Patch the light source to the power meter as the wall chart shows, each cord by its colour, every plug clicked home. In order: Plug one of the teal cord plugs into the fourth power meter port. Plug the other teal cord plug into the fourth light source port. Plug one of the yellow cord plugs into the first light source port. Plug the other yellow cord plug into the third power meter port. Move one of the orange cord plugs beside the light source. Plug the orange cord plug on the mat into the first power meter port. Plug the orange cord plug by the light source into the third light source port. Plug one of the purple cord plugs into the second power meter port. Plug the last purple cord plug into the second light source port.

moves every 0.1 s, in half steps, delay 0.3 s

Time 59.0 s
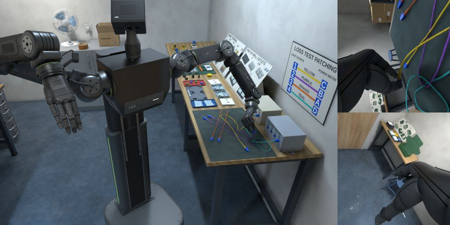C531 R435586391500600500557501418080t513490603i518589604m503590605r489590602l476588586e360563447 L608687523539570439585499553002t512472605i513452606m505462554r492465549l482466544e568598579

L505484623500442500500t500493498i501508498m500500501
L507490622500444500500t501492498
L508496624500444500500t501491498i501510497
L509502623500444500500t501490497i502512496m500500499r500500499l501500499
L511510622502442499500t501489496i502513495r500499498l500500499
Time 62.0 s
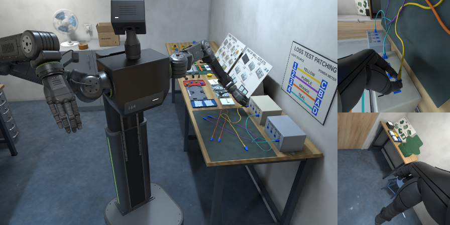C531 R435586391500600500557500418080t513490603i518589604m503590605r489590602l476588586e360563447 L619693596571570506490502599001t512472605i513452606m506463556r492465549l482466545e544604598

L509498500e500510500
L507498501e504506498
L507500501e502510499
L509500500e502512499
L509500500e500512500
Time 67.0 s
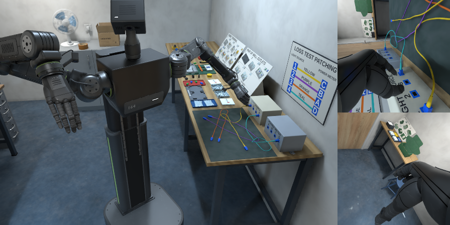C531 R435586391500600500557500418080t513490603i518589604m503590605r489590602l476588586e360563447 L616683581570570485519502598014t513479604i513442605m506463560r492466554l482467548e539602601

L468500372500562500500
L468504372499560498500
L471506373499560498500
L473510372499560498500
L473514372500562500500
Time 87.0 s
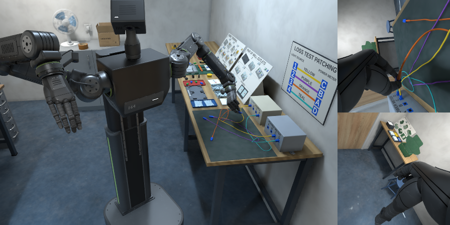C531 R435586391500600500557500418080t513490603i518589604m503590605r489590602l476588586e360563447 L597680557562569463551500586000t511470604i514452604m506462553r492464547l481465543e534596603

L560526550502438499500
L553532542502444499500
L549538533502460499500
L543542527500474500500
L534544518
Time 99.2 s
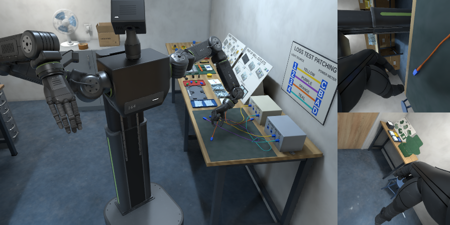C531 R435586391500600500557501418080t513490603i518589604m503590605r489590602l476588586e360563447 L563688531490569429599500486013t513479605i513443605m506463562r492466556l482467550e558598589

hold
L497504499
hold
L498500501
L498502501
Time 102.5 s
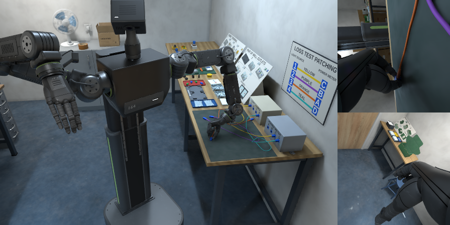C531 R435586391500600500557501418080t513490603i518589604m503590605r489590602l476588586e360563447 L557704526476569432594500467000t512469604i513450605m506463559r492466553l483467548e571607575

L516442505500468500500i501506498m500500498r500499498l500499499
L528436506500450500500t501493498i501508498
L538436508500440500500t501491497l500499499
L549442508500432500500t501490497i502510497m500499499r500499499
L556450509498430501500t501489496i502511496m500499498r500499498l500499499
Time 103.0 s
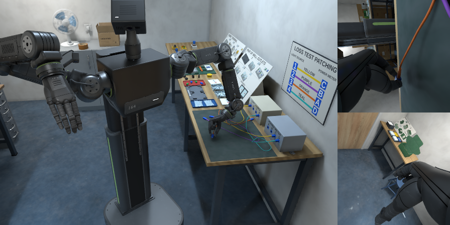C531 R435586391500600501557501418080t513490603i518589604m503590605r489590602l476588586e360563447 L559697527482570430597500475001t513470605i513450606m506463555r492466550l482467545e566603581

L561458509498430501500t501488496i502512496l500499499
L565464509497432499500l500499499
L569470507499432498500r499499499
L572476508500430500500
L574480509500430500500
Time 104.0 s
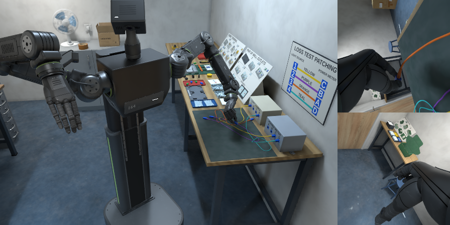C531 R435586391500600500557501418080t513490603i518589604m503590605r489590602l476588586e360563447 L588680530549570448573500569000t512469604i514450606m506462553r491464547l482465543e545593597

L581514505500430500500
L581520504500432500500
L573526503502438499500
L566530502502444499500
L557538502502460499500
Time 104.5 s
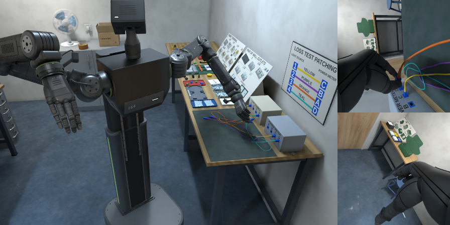C531 R435586391500600500557501418080t513490603i518589604m503590605r489590602l476588586e360563447 L606681533569570479528500596000t512469604i514450606m506462553r491464547l482465543e542600599

L551542503501474497500
L539544502
L529540503
L516526501t503488496
L507512501500500500500t503490497i501510497
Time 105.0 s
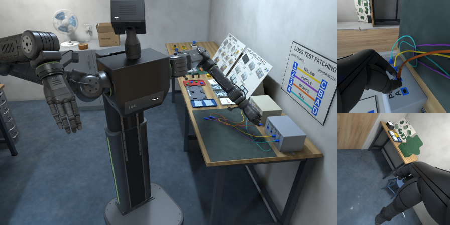C531 R435586391500600500557501418080t513490603i518589604m503590605r489590602l476588586e360563447 L621688535571570506491500600000t512469604i514450606m506462553r491464547l482465543e543616597

Lt502494498i500507498
Lt501495498i500506498m500501501r500501501l501501501
Li501506498m500501502r500501502
Lm500501503l500501502
L505498502499502503500r500500502
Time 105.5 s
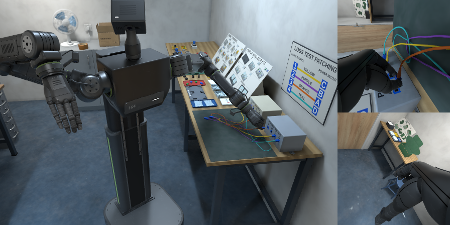C531 R435586391500600500557501418080t513490603i518589604m503590605r489590602l476588586e360563447 L625694535572569508489500599001t513469604i513450606m506462553r491464547l482465543e545621595

L513496504497502504500
L518496504498502505500
L520496503
L514498502499502503500
L512498501
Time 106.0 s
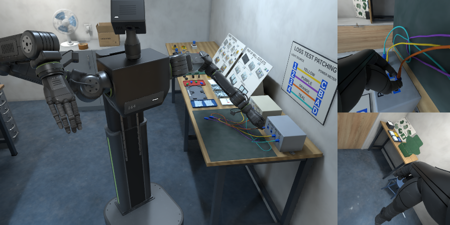C531 R435586391500600500557501418080t513490603i518589604m503590605r489590602l476588586e360563447 L625693535571570507490500600001t513470604i513450606m506463556r491465550l481466545e547620595

L507498501
L507498501
L508498503
L508500503
L507500501
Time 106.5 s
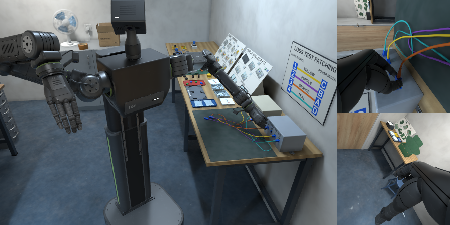C531 R435586391500600500557501418080t513490603i518589604m503590605r489590602l476588586e360563447 L629693536570572505491501600001t513470604i513450606m506463556r491465550l481466545e550617593

L507500501t500493498l501500500
Lt499492498i501507498
L505500502t499491498i501508497m500500499r500500499l501500499
Li502510497m500499498r500500498l500499499
Lt499489497i502511497l500499498
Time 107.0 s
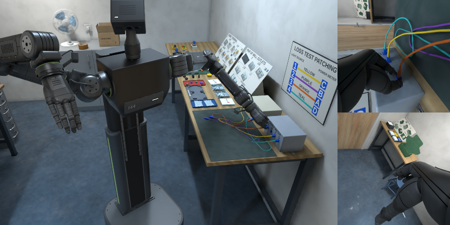C531 R435586391500600500557500418080t513490603i518589604m503590605r489590602l476588586e360563447 L630693536570572505491501600001t514470604i513450606m506463556r491465550l482466545e551617592

Lt499488496i502512496m500499498r500499498
Lt499487495i501513495
L506502504t500478491i503522490
L507502505t502469483i506531482
L510502506t503468482
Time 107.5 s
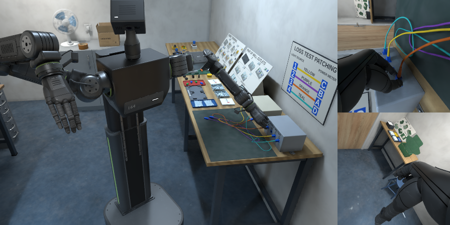C531 R435586391500600500557500418080t513490603i518589604m503590605r489590602l476588586e360563447 L630693536570572505491501600000t514469605i514450606m506462554r491464548l482465543e552617592

L513504507i506532481
L517504507t502470483
L519504506
L522504507
L522504509
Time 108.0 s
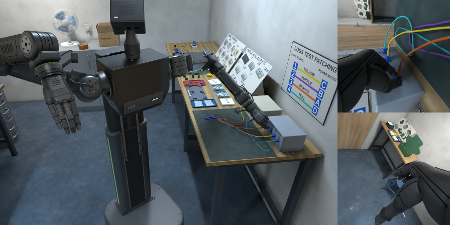C531 R435586391500600500557500418080t513490603i518589604m503590605r489590602l476588586e360563447 L631693536570572505492501600000t515467604i514450606m506462553r491464547l482465543e552617592

L522504509
L520506508
hold
hold
L507506505
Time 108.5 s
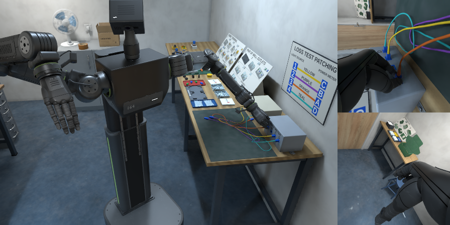C531 R434586391500600501557500418080t513490603i518589604m503590605r489590602l476588586e360563447 L633693536570572505492501600000t516467604i514450606m506462553r491464547l482465543e554617591

L499504503
L493504504
L490502503t502470483m500500499r500500499
L490502503
L492500502
hold
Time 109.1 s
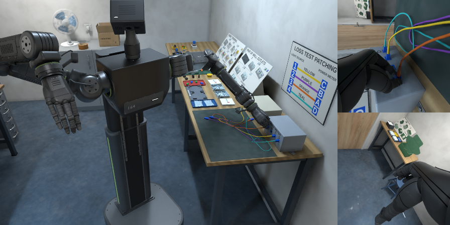C531 R435586391500600501557501418080t513490603i518589604m503590605r489590602l476588586e360563447 L632693536570572505492501600000t514467604i514450606m506462553r491464547l482465543e553617592

Lt506470483
hold
Lt504477488i505526487
L495500503t501492497i501510497
L496500502t500501500i500499500
Lt500501500i500499500
L496498502t500502500i500499500
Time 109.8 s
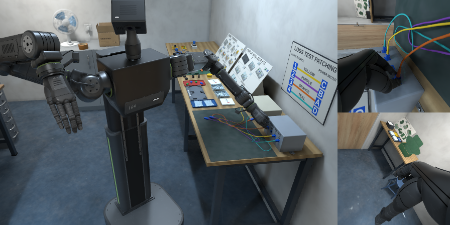C531 R435586391500600500557501418080t513490603i518589604m503590605r489590602l476588586e360563447 L632693537570571505491501600000t513467604i513449606m506462552r491464547l482465543e552617592

L496490500t500502500i500499500
L491478500500502500500t500507500i500496499m500500501r500501501l500500501
L479460498500512500500t500509501i500494499m500500502l500501503
L465442493501526497500i500496499m500501506r500502505
L449432484501538497500i500499500r500501504l501501504
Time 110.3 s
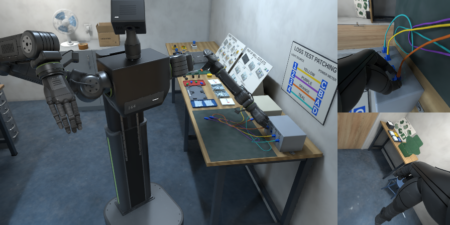C531 R435586391500600500557501418080t513490603i518589604m503590605r489590602l476588586e360563447 L631693537570572505491501600003t512470604i513445606m506462552r491464547l482465543e552617592

L440428475501544497500t500502500m499500505l500500503
L431428466499546498500m499500505r500499503
L424430461499548498500i500501500m500500502
L415430452499548498500m500500502r500500502l500500501
L410432447499546498500m500500501
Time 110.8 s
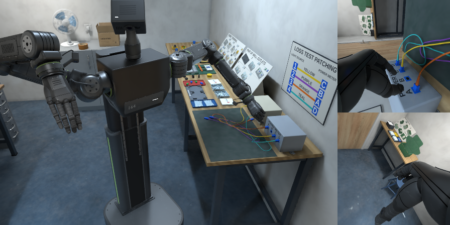C531 R435586391500600500557501418080t513490603i518589604m503590605r489590602l476588586e360563447 L622680533570571490513500599013t512478605i513441606m505463559r492466552l482466548e550603595

L405434441500544500500r500500501
L401436438500540500500r500500501
L400438437499536498500
L399442435499532498500r500501501
L401444434497528499500l501501501
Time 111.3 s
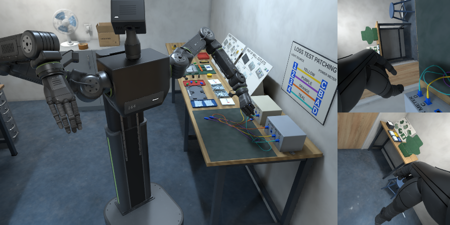C531 R435586391500600500557501418080t513490603i518589604m503590605r489590602l476588586e360563447 L603665522564570468545500589013t512478604i513442606m505463562r492465554l481466549e547588596

L405450438498524501500
L434466455498516501500
L466482477
hold
hold
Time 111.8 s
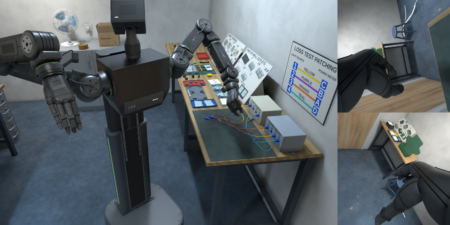C531 R435586391500600500557501418080t513490603i518589604m503590605r489590602l476588586e360563447 L582653508556570455563500577013t512478604i513442606m505463562r492466556l482467550e543577594

hold
hold
hold
Rm500499500
Ri498500500m500487500r500493501l500499501 L498500501
Ri497500500m500460488r500468497l501483506
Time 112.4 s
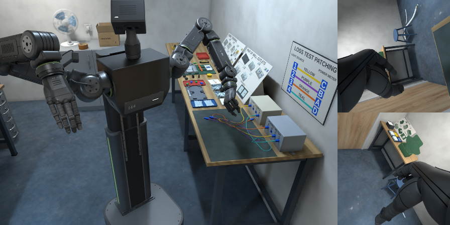C531 R435586391500600500557501418080t513490603i518589604m503590605r489590602l476588586e360563447 L579652506555569453565500576013t512478604i513442606m505463562r492466556l482467550e543575594

Ri496500500m501454471r501447475l505456499
Ri497500500m502465460r502455458l506447476
Rm502485469r501477462l504465460
Rr501495479l501488468
Rr500499494l500500485
Rr500500498l501500498
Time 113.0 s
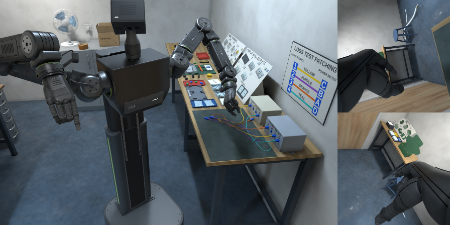C531 R435586391500600500557501418063t513490603i514589604m504541578r491538580l481544585e360563447 L579652506555569453565500576013t512478604i513442606m505463562r492466556l482467550e543575594

Rr500501497l500501498 B500500501
Rl500501498 B500501504
Rr500501497 B501502509
Rr500500498 B501503515
B501503520
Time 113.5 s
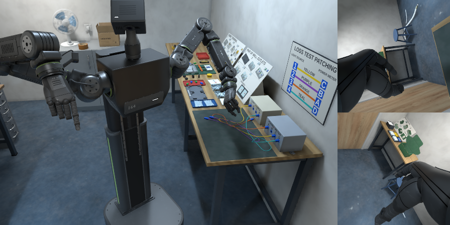C531 R435586391500600500557501418061t513489603i513589604m505537563r491533558l482532552e360563447 L579652506555569453565500576013t512478604i513442606m505463562r492466556l482467550e543575594

B501504525
B502505529
B502506534
B502507538
B502508543
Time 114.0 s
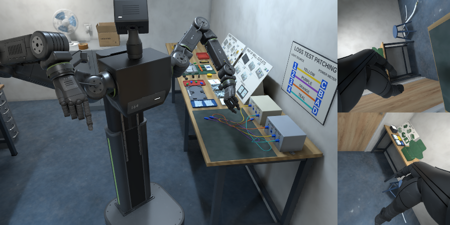C531 R444586390500600500562501422061t513489603i513589604m505537563r491534555l482533550e366563441 L581652514557569457560500580013t512478604i513442606m505463562r492466556l482467550e539575599

B502508547
B503509551
B503510555
B503510560
B503511563
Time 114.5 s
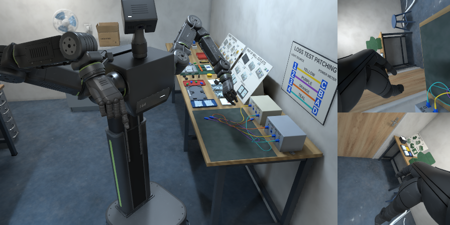C531 R467586391500600500573501432061t513489603i513589604m505537563r491534555l482533550e381563430 L583652534563569466548500588013t512478604i513442606m505463562r492466556l482467550e529575612

B503512566
B503512569
B503513573
B504513575
B504514577
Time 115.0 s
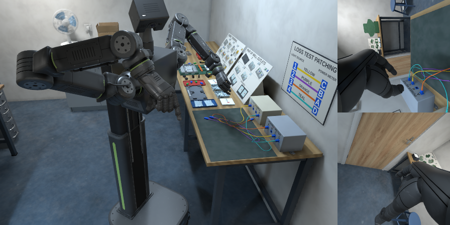C531 R500586399500600500587501450061t513489603i513589604m505537563r491534555l482533550e408563418 L581652565569569481527500596013t512478604i513442606m505463562r492466556l482467550e511575629

B504514580
B504515582
B504515583
B504515584
B504515586
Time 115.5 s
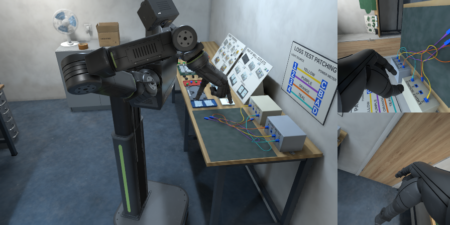C531 R537586420499600500597501477061t513489603i513589604m505537563r491534555l482533550e444563412 L569652601572569501498500600013t512478604i513442606m505463562r492466556l482467550e483575643

B504515587
B504516587
B504516587
B504516587
B503515587
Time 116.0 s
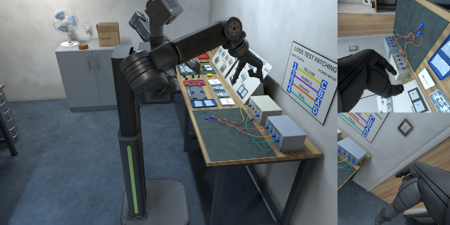C531 R571586454499600500600501508061t513489603i513589604m505537563r491534555l482533550e484563417 L543652636568569524467500594013t512478604i513442606m505463562r492466556l482467550e449575649

B503515587
B504515586
B504515584
B504515582
B504514581
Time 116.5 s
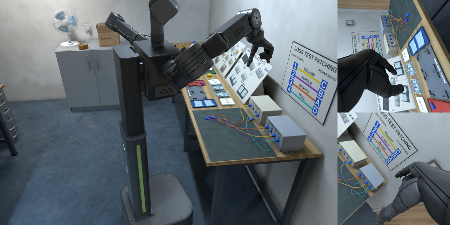C531 R592586498499600500592501540061t513489603i513589604m505537563r491534555l482533550e522563435 L507652662557570544438500579013t512478604i513442606m505463562r492466556l482467550e413575643

B504514579
B503514577
B503513574
B503512571
B504512568
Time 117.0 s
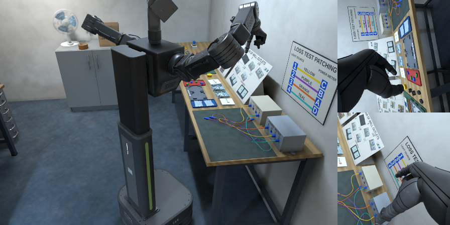C531 R598586544499600500575501566061t513489603i513589604m505537563r491534555l482533550e551563463 L467652674540569560417500556013t512478604i513442606m505463562r492466556l482467550e384575628

B504512565
B503511562
B502510558
B503509554
B503509550
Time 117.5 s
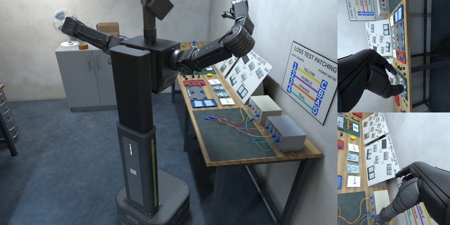C531 R591586583500600500555501584061t513489603i513589604m505537563r491534555l482533550e567563493 L431652674523569568405500532013t512478604i513442606m505463562r492466556l482467550e363575608

B502508546
B502507541
B502506536
B502506532
B502505528
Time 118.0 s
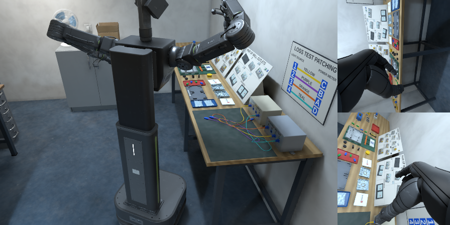C531 R580586611500600499537501593061t513489603i513589604m505537563r491534555l482533550e574563517 L404652668509569571401500513013t512478604i513442606m505463562r492466556l482467550e351575589

B501504523
B501503517
B501502512
B501501508
hold
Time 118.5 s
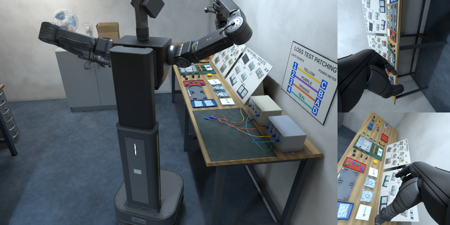C531 R570586625500600499526501596061t513489603i513589604m505537563r491534555l482533550e576563532 L390652662501569572400500501013t512478604i513442606m505463562r492466556l482467550e346575578

hold
hold
hold
hold
hold
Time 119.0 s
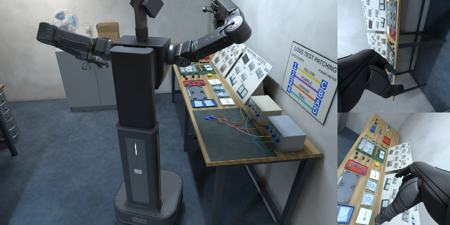C531 R568586628500600499524501597061t513489603i513589604m505537563r491534555l482533550e576563535 L387652661499569572400500499013t512478604i513442606m505463562r492466556l482467550e345575575

R500502500499500503500
R499510498497504508500
R497524495493510522500e502502499
R494540492488518538500e501504497
R491554491484528556500e503506496
R487566488478538572500e505512497
R484574486473548588500e507514496
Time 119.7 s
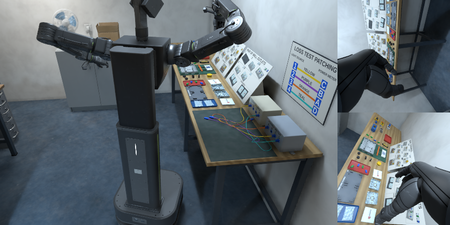C531 R568589628492600497527505596061t513489603i513589604m505537563r491534555l482533550e577564535 L387652661499569572400500499013t512478604i513442606m505463562r492466556l482467550e345575575

R485576483466560601500e508516494
R487574484459572613500e508518494
R494570488452584621500e507520492
R504568491447594628500
R521568494439604635500
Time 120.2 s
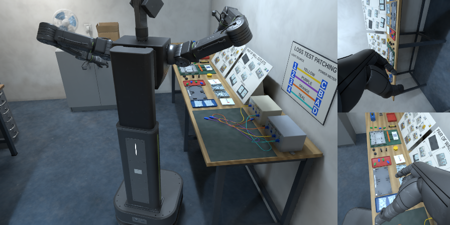C531 R563603625434575493542544579061t513489603i513589604m505537563r491534555l482533550e578566534 L387652661499569572400500499013t512478604i513442606m505463562r492466556l482467550e345575575

R544572493432610638500
R566582489427614643500
R587598478425618642500e503526483
R602616461425620642500e501528479
R609634440425620639500e500528478
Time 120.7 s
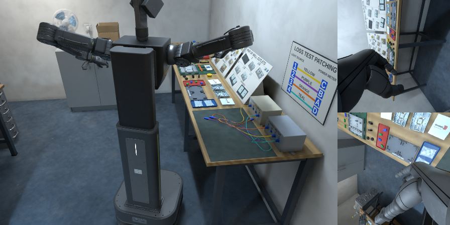C531 R566615625411493545504597523061t513489603i513589604m505537563r491534555l482533550e579571532 L387652661499569572400500499013t512478604i513442606m505463562r492466556l482467550e345575575

R605648415428618636500e498526479
R594658389433616629500e496522479
R578660368439612621500e494518480
R559654353446606609500e494516483
R540640345453600596500e494514485
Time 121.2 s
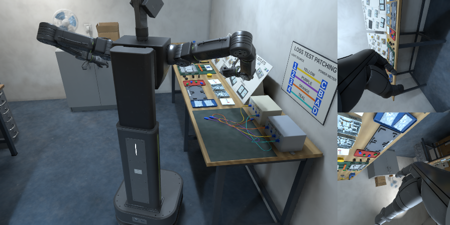C531 R591642616504486599420559512061t513489603i513589604m505537563r491534555l482533550e580577528 L387652661499569572400500499013t512478604i513442606m505463562r492466556l482467550e345575575

R523622347460592584500e492508484
R508602357464580570500e494508488
R497582376470568556500
R492560401478552540500
R492540432484536526500
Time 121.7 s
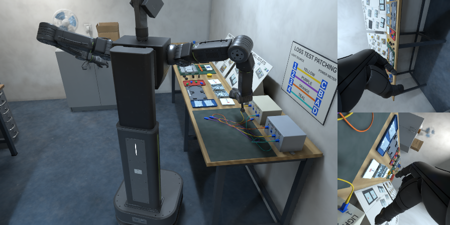C531 R604675583560546565425506566061t513489603i513589604m505537563r491534555l482533550e578581524 L387652661499569572400500499013t512478604i513442606m505463562r492466556l482467550e345575575

R496520462490520516500
R498508483495510507500
hold
hold
hold
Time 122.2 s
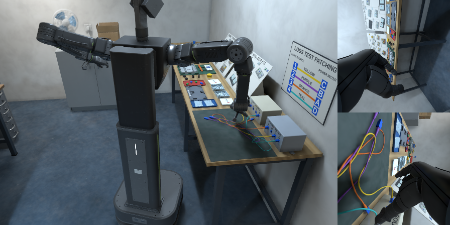C531 R602687564562569537448500586061t513489603i513589604m505537563r491534555l482533550e578582523 L387652661499569572400500499013t512478604i513442606m505463562r492466556l482467550e345575575

hold
hold
R499498503
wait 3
R515512503t500505501i500496501
R530526505t500510501i500490501
R539532505500498500500t500512501i500488501
R535530502t500513500i500487500
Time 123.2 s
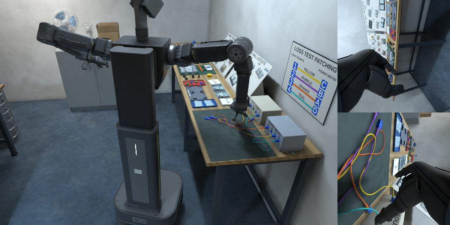C531 R602687564562570536449500586061t513490603i513589604m505537563r491534555l482533550e578582523 L387652661499569572400500499013t512478604i513442606m505463562r492466556l482467550e345575575

R523518502t500512500i500487500
R510508502t500512500i500487500
Rt500513500i500488500
Rt500511500i500495500
Rt500508500i500495500
